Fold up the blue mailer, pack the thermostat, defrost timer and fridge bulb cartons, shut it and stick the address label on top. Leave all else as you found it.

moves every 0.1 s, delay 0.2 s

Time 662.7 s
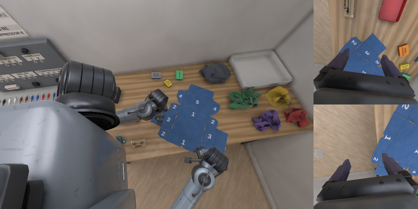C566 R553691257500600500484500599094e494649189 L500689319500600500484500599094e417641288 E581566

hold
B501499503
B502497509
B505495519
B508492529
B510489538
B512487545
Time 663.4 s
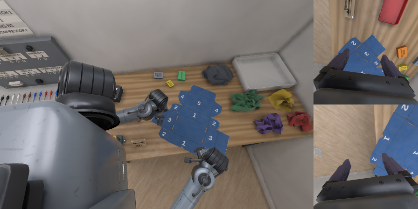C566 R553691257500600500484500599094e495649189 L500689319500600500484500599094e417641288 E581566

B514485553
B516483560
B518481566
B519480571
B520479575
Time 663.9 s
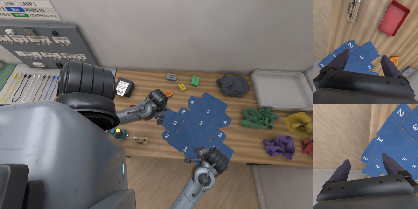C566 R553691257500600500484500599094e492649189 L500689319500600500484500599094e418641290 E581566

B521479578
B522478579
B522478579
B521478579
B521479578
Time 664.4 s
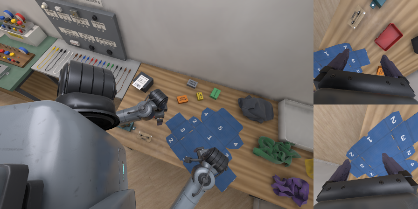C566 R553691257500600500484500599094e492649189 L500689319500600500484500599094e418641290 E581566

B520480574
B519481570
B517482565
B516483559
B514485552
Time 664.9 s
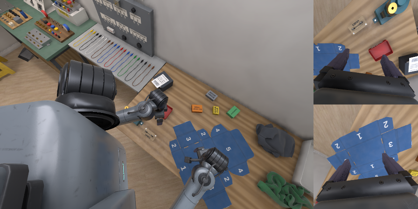C566 R553691257500600500484500599094e495649189 L500689319500600500484500599094e417641288 E581566

B512487544
B509490536
B507493527
B504495518
B502497509
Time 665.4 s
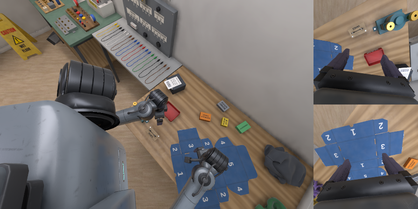C566 R553691257500600500484500599094e494649189 L500689319500600500484500599094e418641288 E581566

hold
hold
hold
hold
E497500
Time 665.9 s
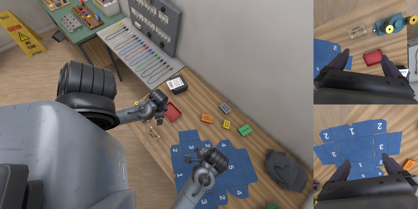C566 R553691257500600500484500599094e494649189 L500689319500600500484500599094e417641288 E581566

E482501
E455502
E423503
E393504
E369505
E353506
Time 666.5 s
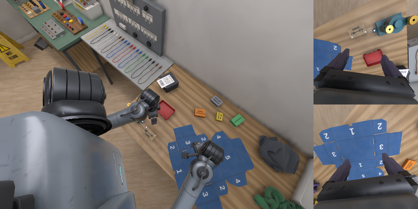C566 R547691268500600500464500593094e505649189 L482689318500600500464500593094e408641269 E568566

E346506
E349506
E361506
E382505
E411504
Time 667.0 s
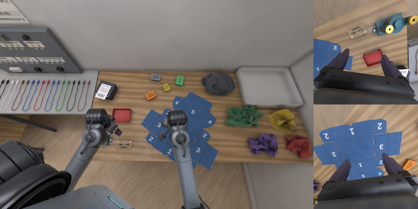C568 R510691294500600500408500539094e537648209 L429688282500600500408500539094e412641195 E523568

E445502
hold
hold
hold
hold
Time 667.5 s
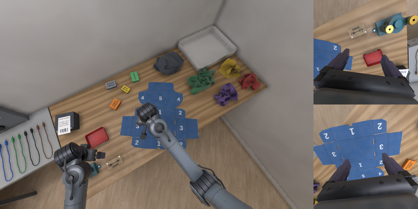C569 R487691295500600500400500501094e545648226 L417688253500600500400500501094e434641166 E501569

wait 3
R500500502501499500500
R500499508504497500500
R499497518509494500500
R498495528515490500500
R496492535519486500500
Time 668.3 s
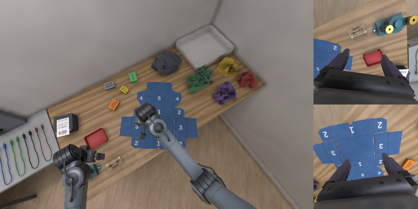C569 R487690297500600504400500497094e547648228 L417688252500600500400500500094e435641166 E500569

R493489539522482501500
R490486539523479502500
R488486536523475501500e533490528
R487487530522471501500e538485533
R489490521519468501500e541481531
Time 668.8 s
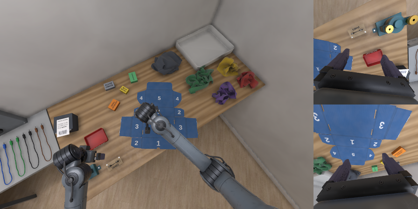C569 R484686315493593537405505470094e557646237 L417688252500600500400500500094e435641166 E500569

R492497508515466501500e541478528
R499504497510465500500e542475527
R510510489505466498500e542472524
R521515482500469497500e540470521
R532518476495472496500e538468517
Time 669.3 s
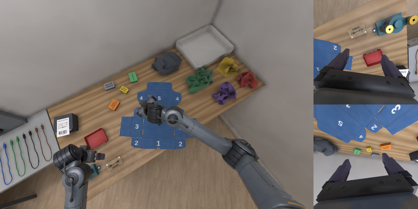C569 R479683323460577551443522421094e583632257 L417688252500600500400500500094e435641166 E500569

R540518473491476495500e535468514
R544516473489480495500e531470510
R545513473488484495500e527473507
R542509476489488496500e522477504
R535506480490492497500e518481502
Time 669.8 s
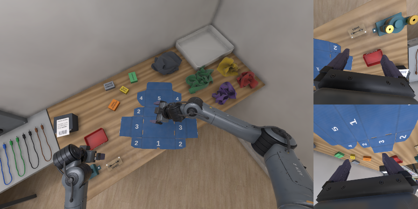C569 R499692310450584519486514402094e601616263 L417688252500600500400500500094e435641166 E500569

R527503485492495497500e512486502
R517501491495497498500e507492501
R507501496
hold
hold
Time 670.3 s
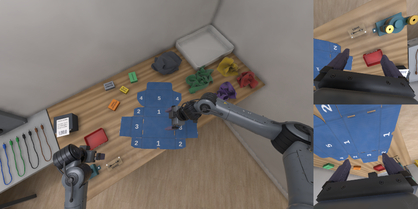C569 R514694302453588502497501400094e607609264 L417688252500600500400500500094e435641166 E500569

hold
L501500516500510506500
L501500531500520513500
L500500535501524517500
L503501532501526517500
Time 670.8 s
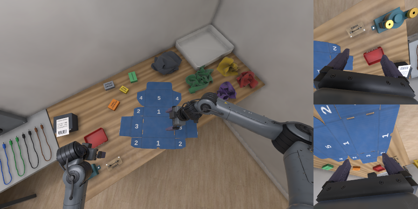C569 R514694301453588501498500400094e607609264 L417688259490600501402490515094e421641170 E500569

L505502530501528517500
L506501528501528518500
L506501525500527518500
L507502524500527517500
L509502523501528517500
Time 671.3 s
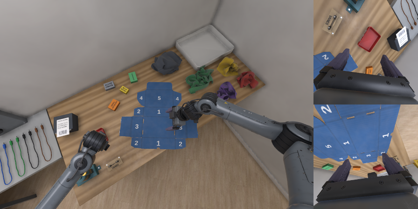C569 R514694301453588502498500400094e607609264 L420689275460591515430460559094e386634195 E500569

L508502522501528518500
L508502521500527518500
L510502520500527517500
L511502519500527517500
L511502518500527518500
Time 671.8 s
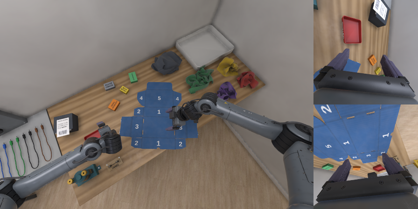C569 R514694301453588502498500400094e607609264 L425690287446573542486444581094e377624226 E500569

L512502518500527518500
L512502518499527516500
L511502518492526510500
L512503518483525504500
L513503518479525501500
